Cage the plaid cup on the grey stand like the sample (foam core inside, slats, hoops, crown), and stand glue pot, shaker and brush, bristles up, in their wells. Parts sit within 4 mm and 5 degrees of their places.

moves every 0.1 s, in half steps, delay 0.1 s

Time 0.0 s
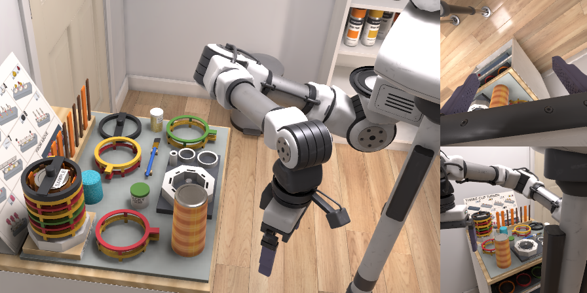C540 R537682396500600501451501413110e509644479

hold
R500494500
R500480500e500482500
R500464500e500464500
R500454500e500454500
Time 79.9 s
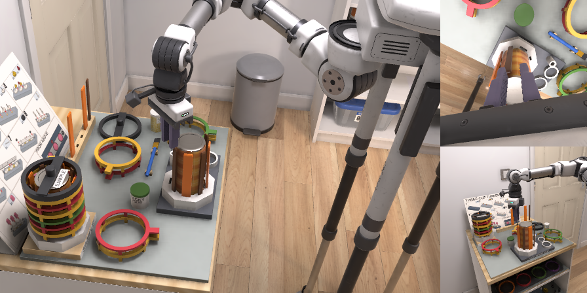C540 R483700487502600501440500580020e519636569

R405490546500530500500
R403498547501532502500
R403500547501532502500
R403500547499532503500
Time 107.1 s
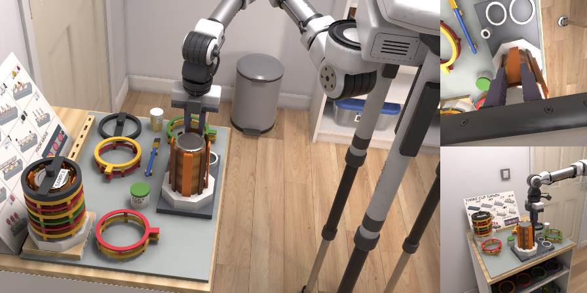C540 R498708505500600499600499491021e540634585

R500510500
R500500500
hold
hold
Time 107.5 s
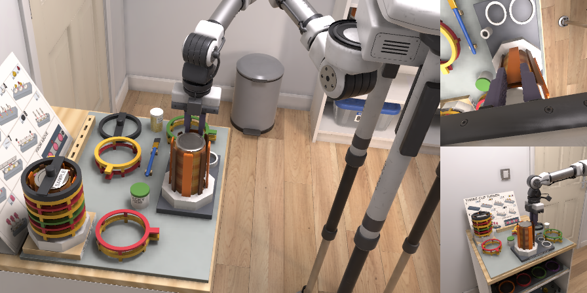C540 R498708505500600499600500491021e540634584

hold
hold
hold
R500500500500500500510
R500500500500500500509
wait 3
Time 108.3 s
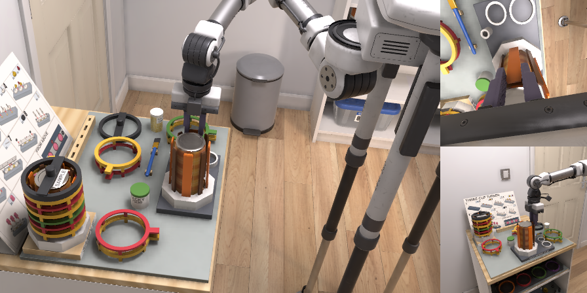C540 R498708505500600499600500491030e540634584

R500488500
R500472500
R501464502
R500466500
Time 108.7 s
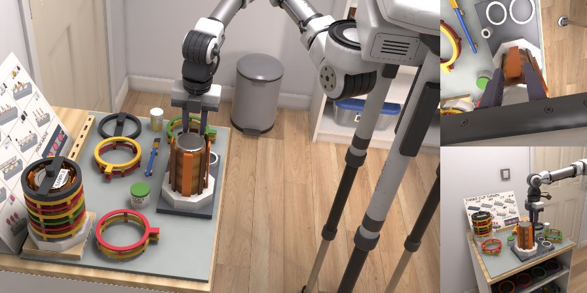C540 R498706505500600499600500491030e541633584

R500476500
hold
hold
hold
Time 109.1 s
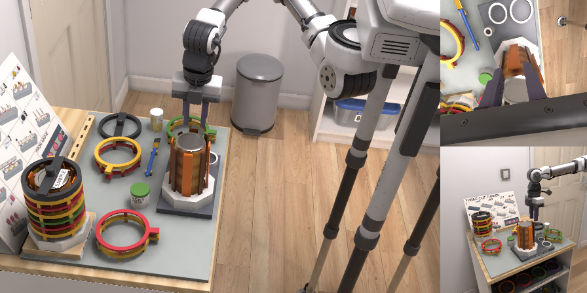C540 R498700505500600499600500491030e542630584

B500501500
B499505500
B498513501
B497521502
B496527502
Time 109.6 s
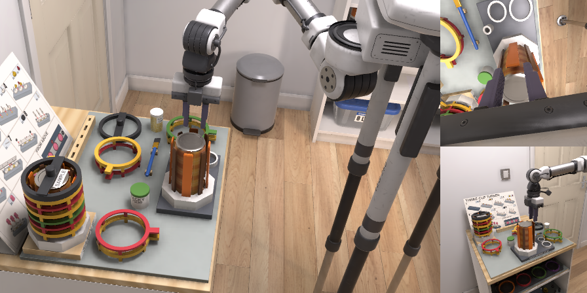C540 R498701503500600499600499491030e542630582

B496532502
B495536502
R499500498 B494539502
B494540502
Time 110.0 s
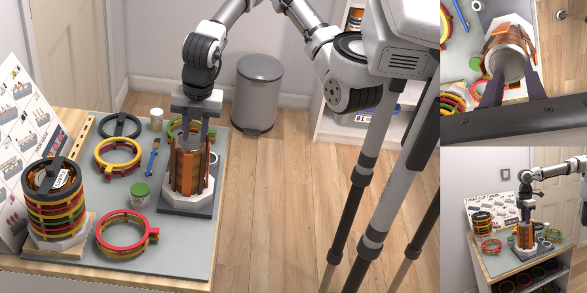C540 R498701489500600499600499491030e542630568

B495540503
B495538503
B495534502
B496529502
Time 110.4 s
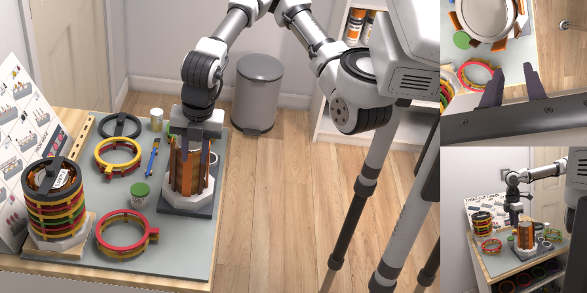C540 R498701470500600499600499492030e542630550

B497523502
B498516501
B499508500
hold
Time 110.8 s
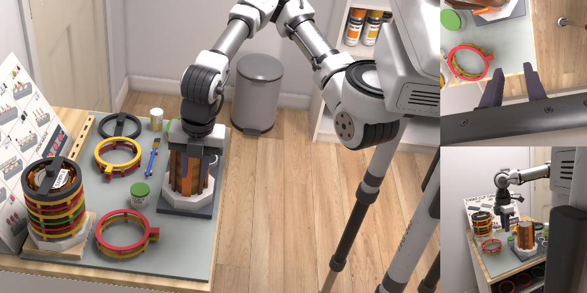C540 R499701459500600499600499493030e542630539

hold
hold
hold
hold
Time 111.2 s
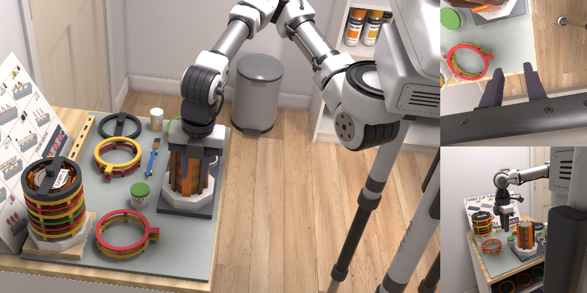C540 R499701459500600499600499492030e542630539

R489504510502500499497
R475510522503502501497
R454518537504502500500
R438524550508502498500
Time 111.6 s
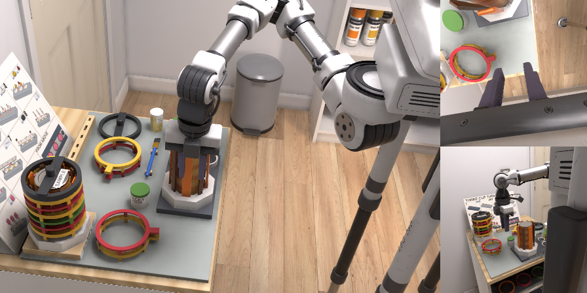C540 R497701460501600500600499492030e542631539

R426528558509504500500
R422530562509504500500
R423528564509504500500
R422528562511504499500
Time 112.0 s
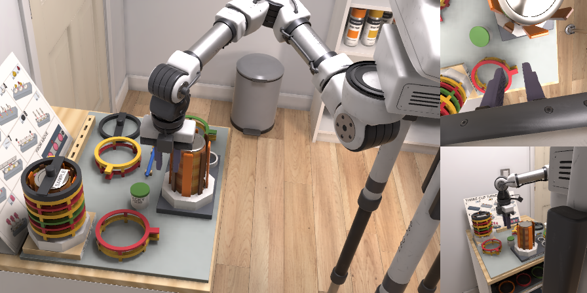C540 R482707473502600506599499490027e539633538

R422530562512504501500
R422530562510504502500e470524486
R422530562509504500500e468528485
R425530561509504500500e466526481
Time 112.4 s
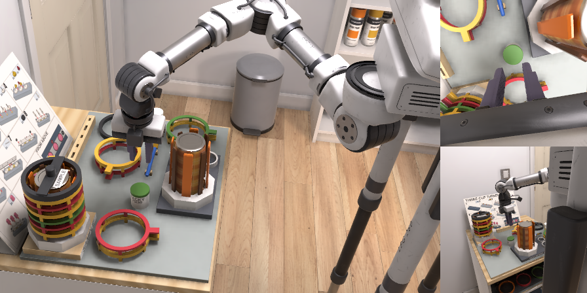C540 R466714486503599513599499487027e533637535

R433530554509504500500
R444530544507502501500
R454530537507502501500
R462534531
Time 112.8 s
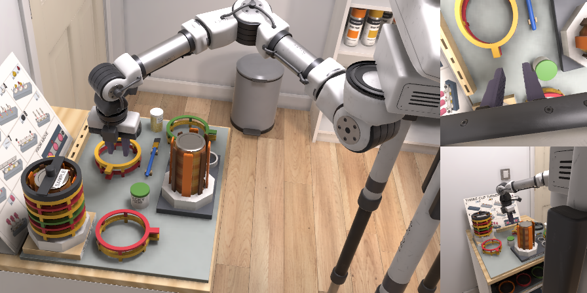C540 R452720498504598519599499484027e526643531

R470538524504502500500
R479538515
R489526505
hold
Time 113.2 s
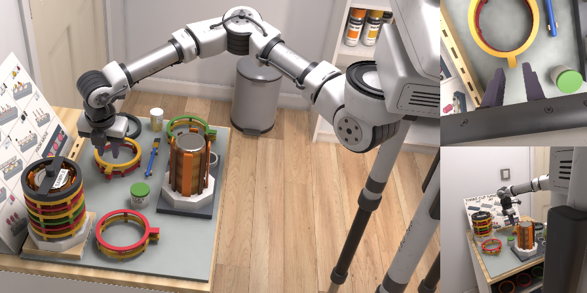C540 R445728503505597522599499483027e522648528

R501500502
hold
R500500500
hold
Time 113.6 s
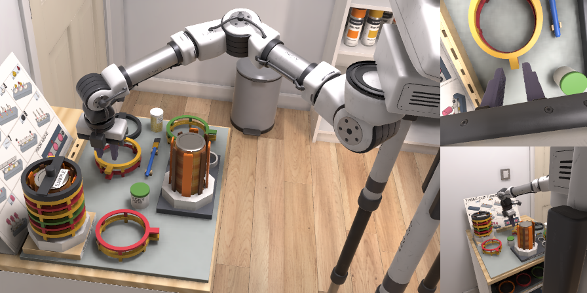C540 R445729503505597522599499483027e522648528

R500506500
R500520500
R500532500
R499536498
R497536499
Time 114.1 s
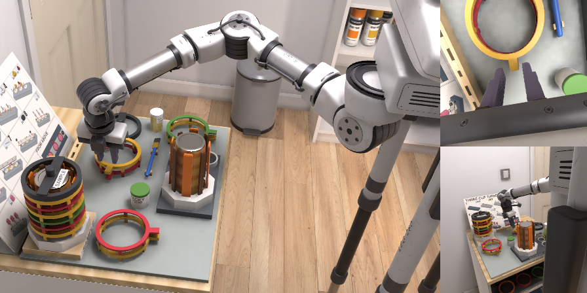C540 R445733503505597522599499483027e521650528

R500538500500502500500
R500538500
R499532498
R499522498
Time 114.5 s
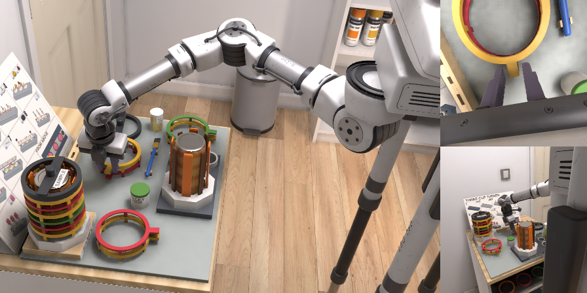C540 R445741503505597522598499482027e520655527

R500512500
hold
hold
R500498500500500500473
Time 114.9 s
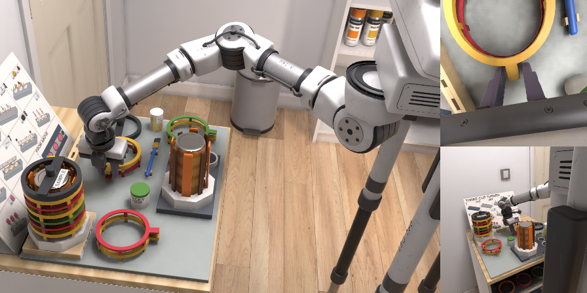C540 R445744503505597522598499482027e519657527

hold
hold
hold
hold
hold
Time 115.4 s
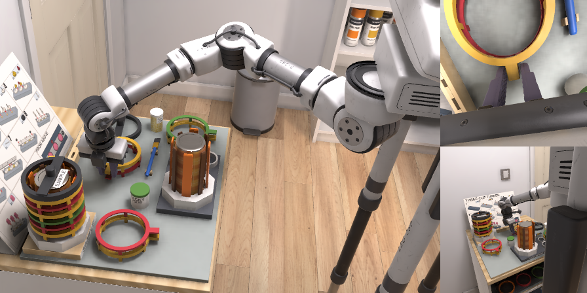C540 R445744503505597522598499482016e519656527

hold
hold
R500490500
R500472500
R501446502
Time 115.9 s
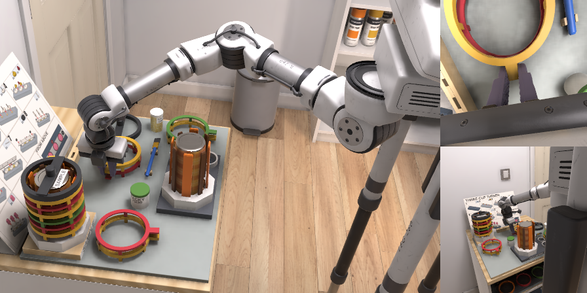C540 R445743503505597522598499482015e519656527

R500422500
R500408500
R500406500
R509408495
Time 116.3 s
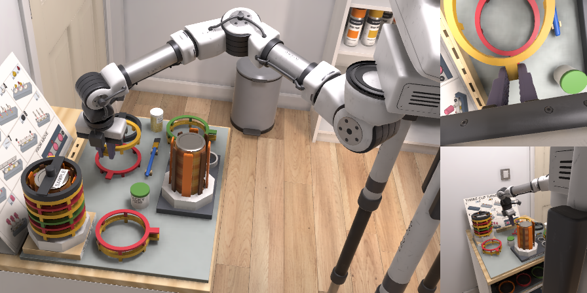C540 R445726503505598522598499482015e521648528

R522412486
R540420477500498500500
R558432468502496499500
R573448458502496499500
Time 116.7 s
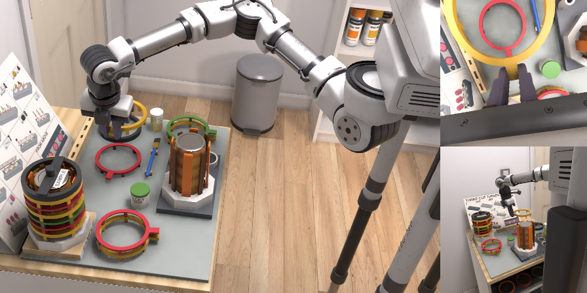C540 R450708500504598522599500483015e526637529

R581462452500496500500e539468518
R585472450499496498500e538480521
R587478451499496498500e531504525
R589480450499496498500e527506522
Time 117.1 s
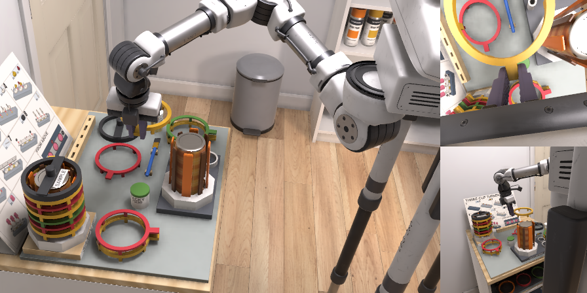C540 R467700490503597522599500486015e534629533

R588482448499496498500e525494514
R586486449499496498500
R583494451
R567508459499498498500
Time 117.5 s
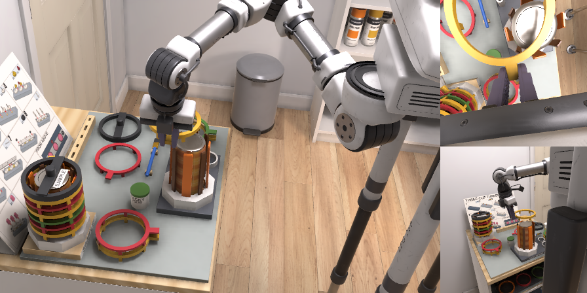C540 R484696480503598522599500489015e540628537

R544522473499498498500
R524522485
R509512495
R502504499
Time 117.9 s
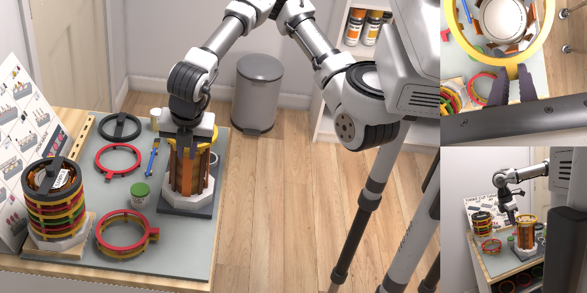C540 R494699474503598522600499490015e541627537

hold
hold
R499508498
R497516499
R497522499
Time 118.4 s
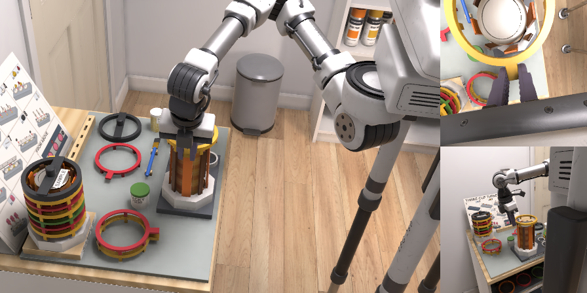C540 R494700474503598522599499490015e541628537

R497524499
R500526500
R500528500
R500540500
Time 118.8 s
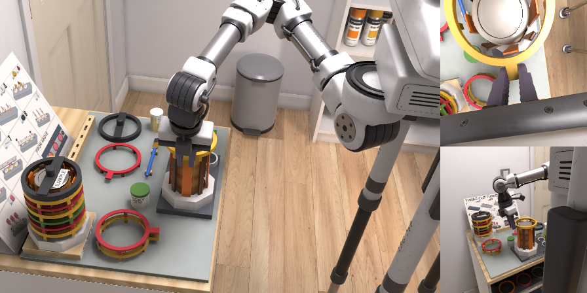C540 R494705474503598522599499490015e539630537

R500554500
R500568500e485540505
R500572500e481544503
R500576500
